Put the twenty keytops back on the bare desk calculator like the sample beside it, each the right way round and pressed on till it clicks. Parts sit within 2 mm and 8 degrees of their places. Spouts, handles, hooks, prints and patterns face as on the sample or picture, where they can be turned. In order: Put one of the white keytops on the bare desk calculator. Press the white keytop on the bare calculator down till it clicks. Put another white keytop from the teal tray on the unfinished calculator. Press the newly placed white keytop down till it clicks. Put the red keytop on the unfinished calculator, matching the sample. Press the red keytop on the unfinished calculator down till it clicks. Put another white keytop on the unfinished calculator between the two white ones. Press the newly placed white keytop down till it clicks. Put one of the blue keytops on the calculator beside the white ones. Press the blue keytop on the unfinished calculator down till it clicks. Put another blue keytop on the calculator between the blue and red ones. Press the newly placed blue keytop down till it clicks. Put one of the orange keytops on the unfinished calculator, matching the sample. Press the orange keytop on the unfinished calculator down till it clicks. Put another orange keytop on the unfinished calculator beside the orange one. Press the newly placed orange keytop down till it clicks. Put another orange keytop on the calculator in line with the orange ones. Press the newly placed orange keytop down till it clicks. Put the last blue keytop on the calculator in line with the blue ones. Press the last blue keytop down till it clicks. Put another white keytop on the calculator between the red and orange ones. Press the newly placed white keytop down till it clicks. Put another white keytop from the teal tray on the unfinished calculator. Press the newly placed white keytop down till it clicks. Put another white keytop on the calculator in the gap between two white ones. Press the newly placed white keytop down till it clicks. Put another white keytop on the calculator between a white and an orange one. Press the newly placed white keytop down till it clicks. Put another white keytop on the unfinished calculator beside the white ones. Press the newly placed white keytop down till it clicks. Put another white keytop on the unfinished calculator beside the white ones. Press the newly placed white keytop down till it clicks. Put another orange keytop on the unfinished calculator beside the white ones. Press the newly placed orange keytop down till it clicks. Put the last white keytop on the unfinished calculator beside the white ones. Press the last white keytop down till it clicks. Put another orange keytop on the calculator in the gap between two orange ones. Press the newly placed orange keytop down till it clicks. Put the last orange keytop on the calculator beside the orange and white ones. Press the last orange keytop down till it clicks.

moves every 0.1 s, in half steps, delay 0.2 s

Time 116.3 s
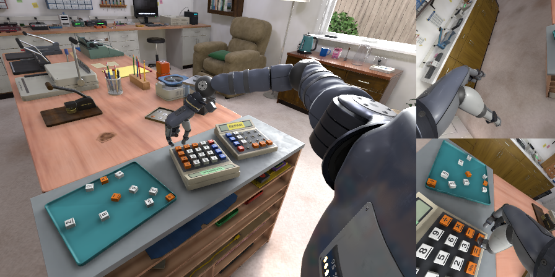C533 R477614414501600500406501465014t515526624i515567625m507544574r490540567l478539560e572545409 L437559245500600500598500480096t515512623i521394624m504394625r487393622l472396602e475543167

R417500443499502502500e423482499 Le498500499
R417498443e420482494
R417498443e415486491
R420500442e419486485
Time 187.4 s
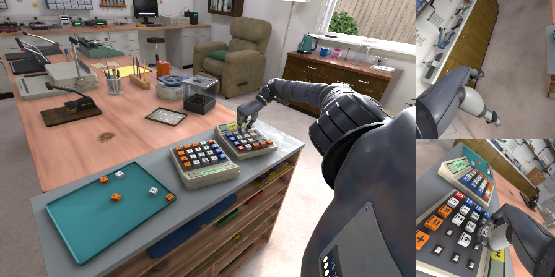C533 R547621456485599493409483461007t516531625i515562626m507545562r490543556l478542551e599559400 L437559245500600500598500480096t515512623i521394624m504394625r487393622l472396602e475543167

R502498501t500497500i500503500
R500488500503500497500t500496500i500503500
R498480499504500493500
R489478496502500492500m500499502r500499502l500499501
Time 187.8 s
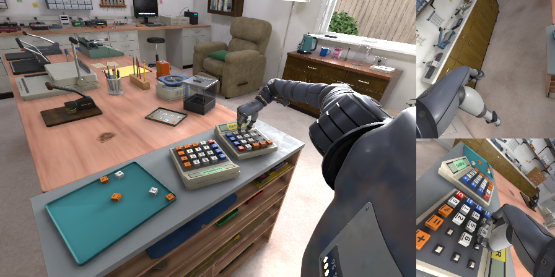C533 R547620456486599494409485461012t515528625i515565626m507545562r490543556l478542551e599558400 L437559245500600500598500480096t515512623i521394624m504394625r487393622l472396602e475543167

R476484495t500497500i500503500m500499506r500498504l500499502
R469490491t500490500i500511500m500500507r500496505l501498505
R468496488t500489500i500511500m500501506r500498506l500499503
R474498488m499500506r500500504l501498505
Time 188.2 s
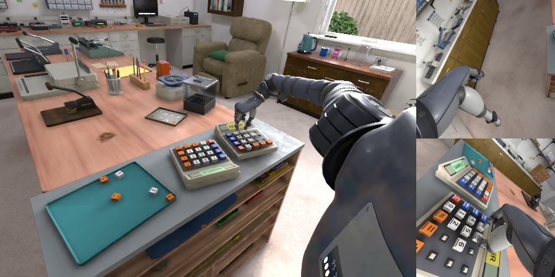C533 R543616455489599495409488461018t515524625i515570626m507544567r490541559l478541553e600556400 L437559245500600500598500480096t515512623i521394624m504394625r487393622l472396602e475543167

R481502492r500500504
R491510495m500499503r500500502
R496520499r500500502l500500502
R500528500m500500501r500500502
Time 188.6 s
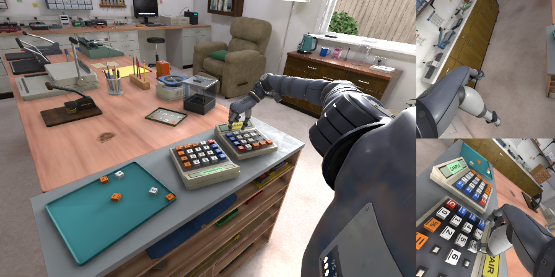C533 R539617453489599495409488461031t515515625i515578626m506544573r490540564l479539558e600556400 L437559245500600500598500480096t515512623i521394624m504394625r487393622l472396602e475543167

R502538501t499501500
R504544501t499502500
hold
R507528504t499504501
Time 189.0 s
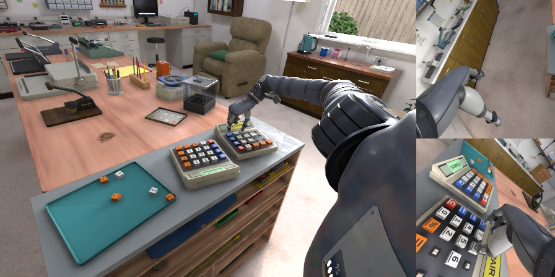C533 R539618452491599497408490461033t515512624i515578626m506544574r490540566l478539559e598556401 L437559243500600501598500480096t515512623i521394624m504394625r487393622l472396602e475543167

R505512504497500503500t500506501i500495500
R502494501502500494500t500512501i500489500
R497482497507500485500i500494499
R485474489505506489500t500504500i500493500
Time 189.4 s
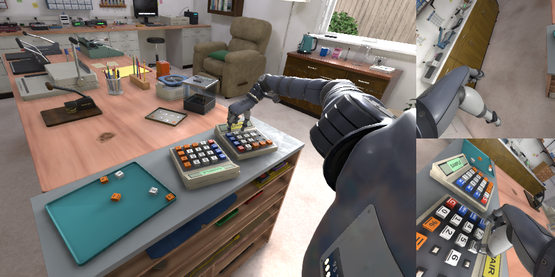C533 R539618453495600497408494461026t516518624i515574626m506544574r490540566l478539559e600555400 L437560245500600500598500480096t515512623i521394624m504394625r487393622l472396602e475544167

R470478480501512496500t500504500
R448490465500518500500t500502499i500496499r500500499
R424500454500524500500t500502500i500499500r499500500
R412502446500526500500r499500500
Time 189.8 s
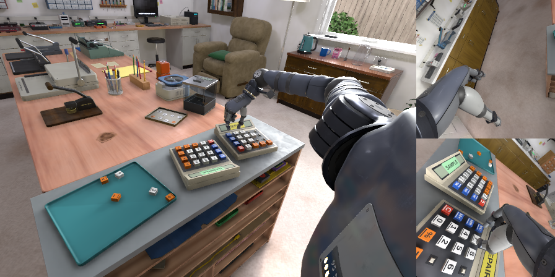C533 R532614449500600500405500468015t516525624i515567626m506544574r490540566l478539559e602553400 L437559245500600500598500480096t515512623i521394624m504394625r487393622l472396602e475543167

R409498443499524502500t499500500r500500501
R409498443499524502500r501500500
R411498443500526500500
R413500444500526500500e468490515
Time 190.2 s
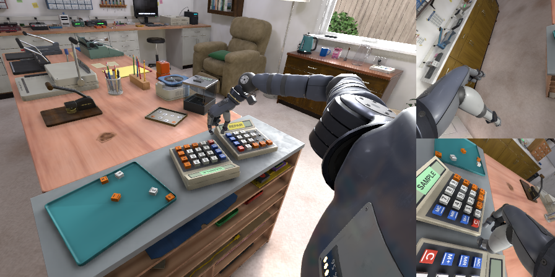C533 R513614437500600500401500487015t515526624i515568626m506544574r490540566l478539559e601550401 L437559245500600500598500480096t515512623i521394624m504394625r487393622l472396602e475543167

R412500446499526502500
R410498445501526503500
R411502443500526500500
R411500443500526500500
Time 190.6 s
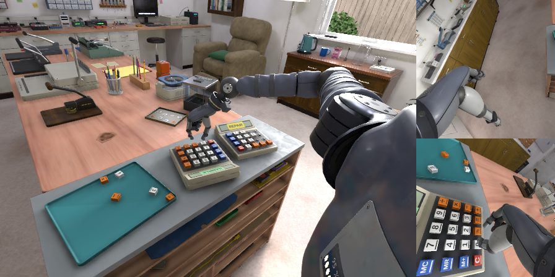C533 R492614424500600500400500508015t515526624i515568626m506544574r491540566l478539559e592547405 L437559245500600500598500480096t515512623i521394624m504394625r487393622l472396602e475543167

R412500446500526500500
R412498446499526502500
R410498445499526502500
R410500445500526500500
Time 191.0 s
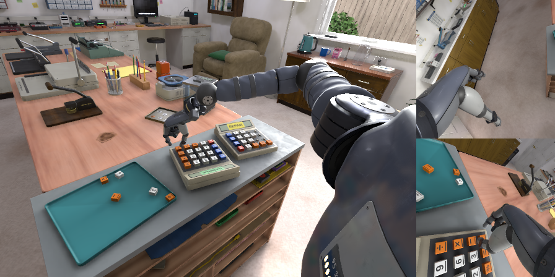C533 R472614411500600500404500526015t515526624i515568626m506544574r491540566l478539559e576545409 L437559245500600500598500480096t515512623i521394624m504394625r487393622l472396602e475543167

R410500445500526500500
R412502446500526500500
R413506444500526500500
R411510443499526502500
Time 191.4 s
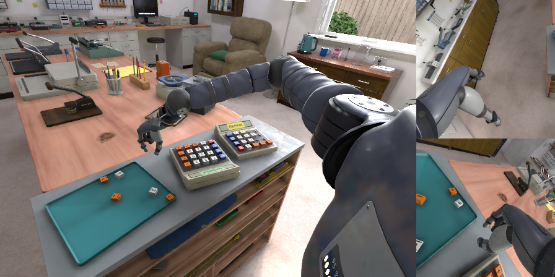C533 R453614400501600500410501544015t515526624i515568626m506544574r491540566l478539559e553543409 L437559245500600500598500480096t515512623i521394624m504394625r487393622l472396602e475543167

R414514446501526503500e390502468
R437516460502522501500e413502469
R461514476500518500500e446502477
R484508491
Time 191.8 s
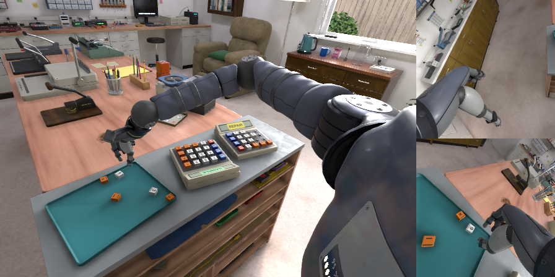C533 R438617390500600500418500558015t515526624i515568626m506544574r491540566l478539559e531544403 L436560245500600500598500480096t515512623i521394624m504394625r487393622l472396602e475543167

hold
R502500501
hold
R501502498
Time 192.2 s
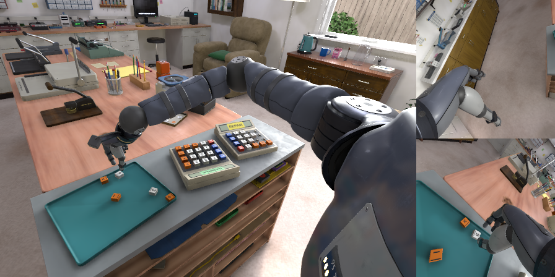C533 R436618389500600500421500561015t515526624i515568626m506544574r491540566l478539559e527545402 L437559245500600500598500480096t515512623i521394624m504394625r487393622l472396602e475543167

R501512498
R502524501
R502534501
R503536499
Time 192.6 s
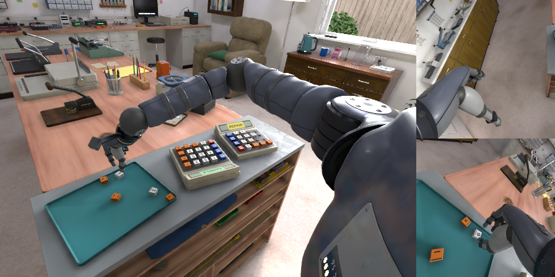C533 R436621389500600500421500561015t515526624i515568626m506544574r491540566l478539559e527546401 L437559245500600500598500480096t515512623i521394624m504394625r487393622l472396602e475544167

R501528498
R500520500t500503500i500495499
R500510500t500504500i500494499
R500504500t500504500i500494500
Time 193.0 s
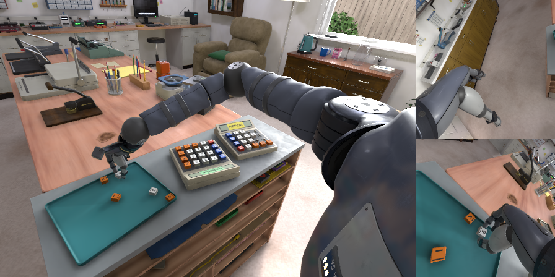C533 R436627389500600500421500561014t515526624i516567626m506544574r491540566l478539559e526548401 L437559245500600500598500480096t515512623i521394624m504394625r487393622l472396602e475544167

Rt500504500i500496500
Rt500499500i499500500
R500498500t501505499i501496498m500500499r500500499
R502492501t501510497i501490497m500500497r500500497l501500497
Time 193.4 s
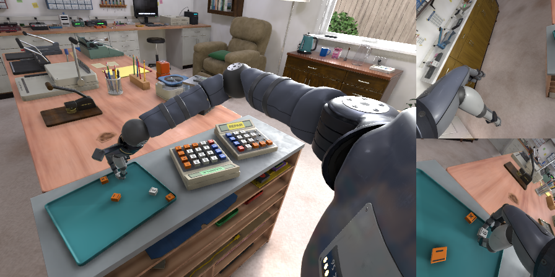C533 R436628389500600500421500561009t515529624i515563625m506544574r491540566l478539559e526549401 L437559245500600500598500480096t515512623i521394624m504394625r487393622l472396602e475544167

R502478501500496500500t501514496i502487496
R502466501500490500500m500500497r500500497
R511454505500484500500t501514496i502487496m500500497r500500497l501500498
R526450516500482500500m500500497l500500498
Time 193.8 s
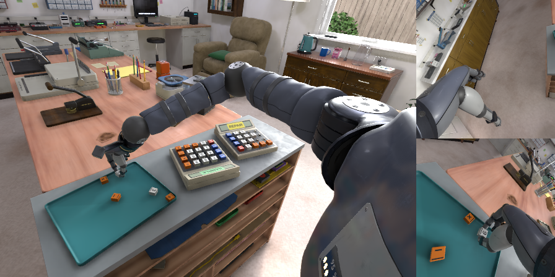C533 R436622389500600500418500557007t515531624i515561625m506544571r491540563l479539556e528547402 L437559245500600500598500480096t515512623i521394624m504394625r487393622l472396602e475544167

R553456531500480500500m500500497r499500497l500500498
R576468544500480500500m500500497r499500497l500500498e596484530 Le498500499
R587484552500480500500
R587496552500480500500m500500497r500501497l500501498
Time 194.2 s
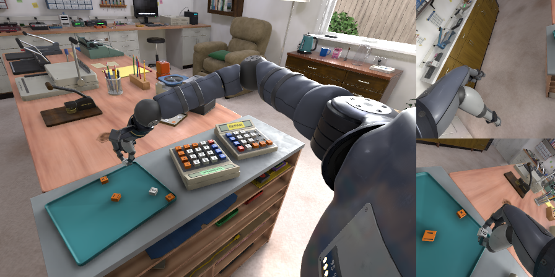C533 R449614396500600500410500544007t515531624i515561625m506544567r490540559l479539554e543543407 L437559245500600500598500480096t515512623i521394624m504394625r487393622l472396602e475544167

R587502552498480499500
R587500552498480499500m500500497l500501498
R587500552500480500500
R587500550500480500500m500501498r500501499l500501499
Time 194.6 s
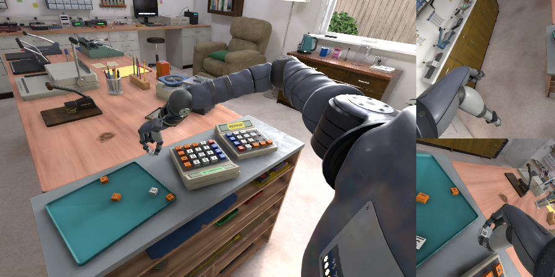C533 R468614408500600500405500530007t515531624i515561625m506544564r490541557l478540552e566544410 L437559245500600500598500480096t515512623i521394624m504394625r487393622l472396602e475544167

R587500550501480498500
R585500551501480498500e582514479
R585500551500480500500r500502499
R587500552500480500500
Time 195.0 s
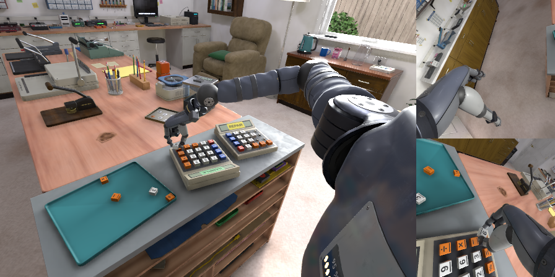C533 R486614418500600500401500516007t515531624i515561625m506545563r490541556l478541551e585546407 L437560245500600500598500480096t515512623i521394624m504394625r487393622l472396602e475544167

R587500552501480498500
R585500551501480498500
R585500551500478500500e548522475
R587500552500478500500
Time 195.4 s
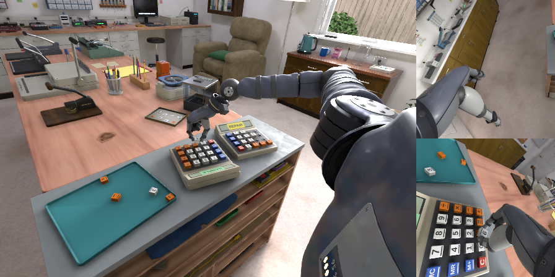C533 R503614428500600500400500504007t515531624i515561625m506545563r490543556l478541551e599548402 L437559245500600500598500480096t515512623i521394624m504394625r487393622l472396602e475544167

R587500550500480500500
R587500552501480498500
R585500551501480498500
R585500551500480500500
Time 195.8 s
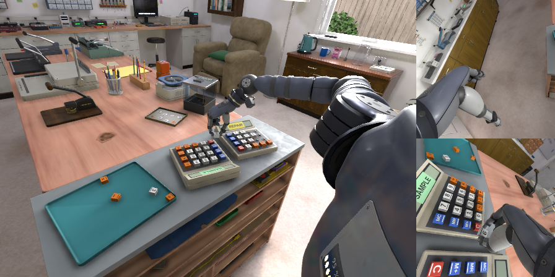C533 R522614439500600500401500489007t515531624i515561625m506545563r490543556l478541551e606553397 L437559245500600500598500480096t515512623i521394624m504394625r487393622l472396602e475543167

R585500551500480500500
R587500552501480498500
R587500552501480498500
R581500548501480498500
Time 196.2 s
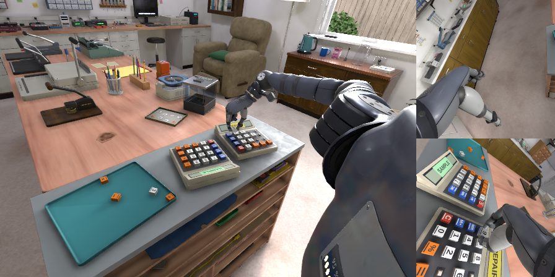C533 R541614450500600500403500474007t515531624i515561625m506545563r490543556l478541551e607554396 L437559245500600500598500480096t515512623i521394624m504394625r487393622l472396602e475543167

R560500535501482498500
R537500522501486498500
R515500511500492500500
R505500504
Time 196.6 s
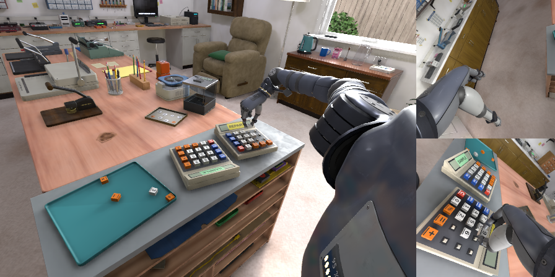C533 R554614458500600500408500462007t515531624i515561625m506545563r490543556l478541551e602554399 L437559245500600500598500480096t515512623i521394624m504394625r487393622l472396602e475543167

hold
R500500500501500498500
R500502500500500500500
R502512501498502508500
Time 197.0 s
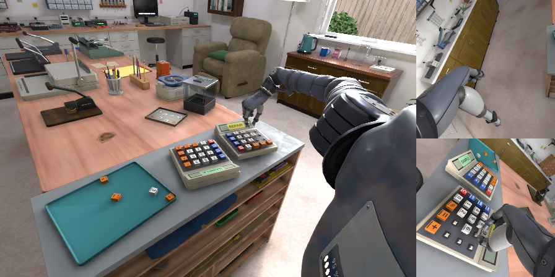C533 R555614459500600500408500461007t515531624i515561625m506545563r490543556l478541551e601554400 L437559245500600500598500480096t515512623i521394624m504394625r487393622l472396602e475543167

R504522499493506517500
R504524499492506520500
R504520501494502519500
R501516503496500511500
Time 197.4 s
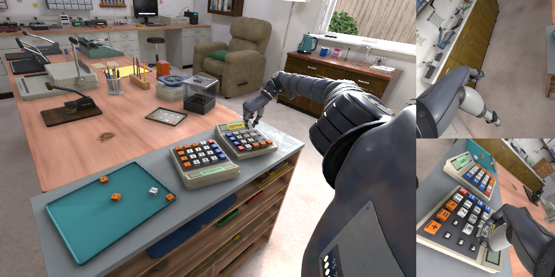C533 R555618459488599495408487464007t515531624i515561625m506545563r490543556l478541551e601557400 L437559245500600500598500480096t515512623i521394624m504394625r487393622l472396602e475543167

R500512500t501510497i501491497
R501508498t500503499i500497499
R503506499t500499500i500501500
R502500501t500498500i500502500
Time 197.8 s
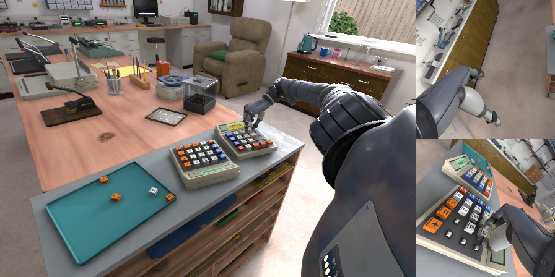C533 R555620459485599494408484464008t515530624i515561625m506545563r490543556l478541551e599559400 L437559245500600500598500480096t515512623i521394624m504394625r487393622l472396602e475543167

R502496501t500497500i500503500
R500488500501500496500
R496480499502500492500i500502500m500500501
R488478498i500502500m500499503r500498502l500499501
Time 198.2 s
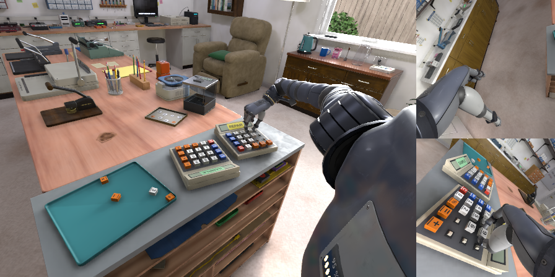C533 R555620459486599495408485464013t514527624i515565625m506545563r490543556l478541551e599558400 L437559245500600500598500480096t515512623i521394624m504394625r487393622l472396602e475543167

R478484497t501496500i500505500m500498504r500499504l500499503
R469490492501500498500t501489500i500512500m500499507r500497505l501497504
R466494489r500499506l501499505
R474498488t500492500i500508500m500500506
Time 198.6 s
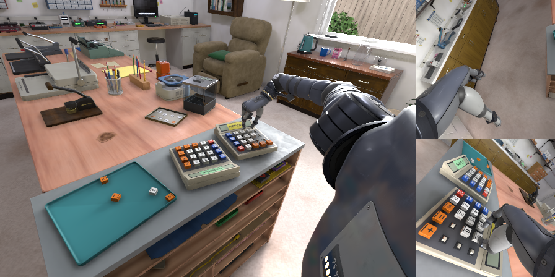C533 R551616458489599495408488464019t515523624i515570625m506543567r490541559l478540554e600557400 L437559245500600500598500480096t515512623i521394624m504394625r487393622l472396602e475543167

R483502493m500500504r500500504l500500503
R493512496m500500503
R496522499r500500502l500500502
R500528500m500500501r500500502
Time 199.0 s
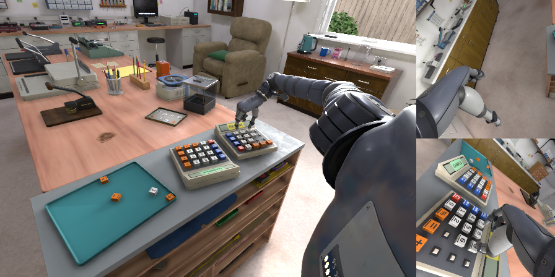C533 R547618456489599495408488464030t515515624i515578625m506543574r490540565l478539558e600557400 L437559245500600500598500480096t515512623i521394624m504394625r487393622l472396602e475543167

R502536501
R504540501
Rt500502501
R505524504
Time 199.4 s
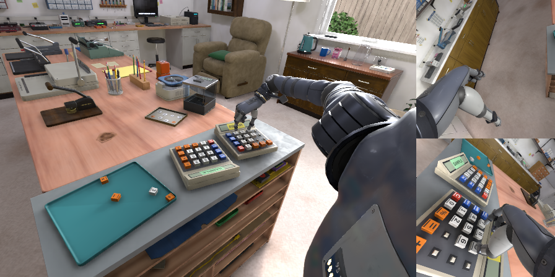C533 R546618456491600497407490464032t515514623i515578625m506543574r490540566l478539559e599557400 L437559244500600501598500480096t515512623i521394624m504394625r487393622l472396602e475543167

R505508504497500503500t500504502i500496500
R502492501502500494500t500511501i500489500
R497480497507500483500t499501500i500498500
R485474489506500487500t499506499i500495499m500500499r500500499
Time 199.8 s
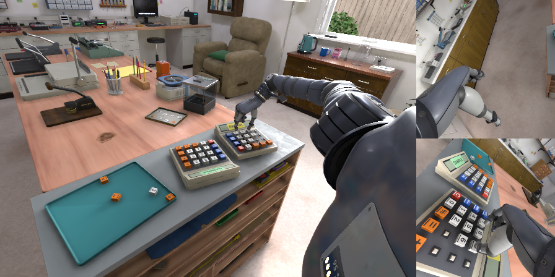C533 R547618457494600497407494463026t516518625i515574625m506543574r490540566l478539559e600556400 L437560245500600500598500480096t515512623i521394624m504394625r487393622l472396602e475544167

R471480479501498496500t500510498i501490498m500500497r500500497l501500498
R446492465500496500500t500503500i500496500m500500501r499500500l500500501
R422498455500494500500t500502501i499498501m500500501
R413500448500494500500t500499501i499502501l500500501
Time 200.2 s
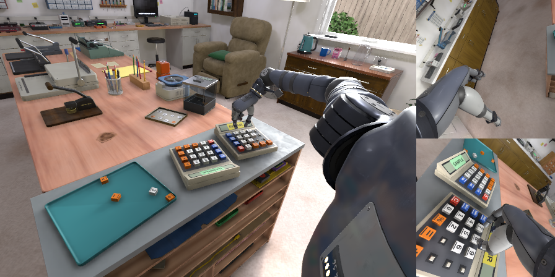C533 R540614452501600500407501462012t515527623i516565624m506543572r490540564l479539558e602553400 L437559245500600500598500480096t515512623i521394624m504394625r487393622l472396602e475543167

R413500444499496502500t500507499i500494499m500500498r500500499l501500499
R413500444499496502500t500502500i500498500m500501500r501500500l501500500
R412500446499494502500i500501500m500500501
R412500446500494500500t500497501r500500501l500500501
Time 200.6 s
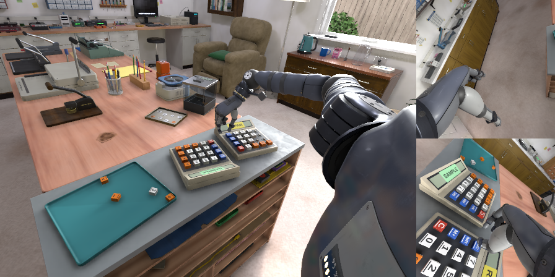C533 R521614441500600500409500459010t515529624i515564625m506543573r490540565l479539559e598552402 L437559245500600500598500480096t515512623i521394624m504394625r487393622l472396602e475543167

R412500446500494500500
R414500446t500499500e455490517
R414500446499496502500e449492516
R412498446499494502500
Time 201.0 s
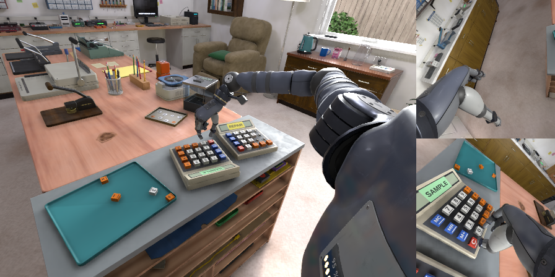C533 R502614429501600500411501455014t515526625i515567625m506543575r490540566l479539560e589549406 L437559245500600500598500480096t515512623i521394624m504394625r487393622l472396602e475544167

R412498446501494503500
R414502446500494500500
R412500446500496500500
R412500446500496500500
